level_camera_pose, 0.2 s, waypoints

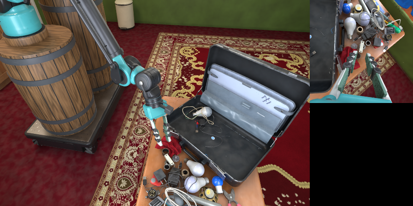R 24 645 471, 22 90 -38, -87 0 -50, 28. Camera 761, -1 69 73, 100 2 0
R506661368522590462413500450028

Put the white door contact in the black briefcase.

R506663367522590462413500450028
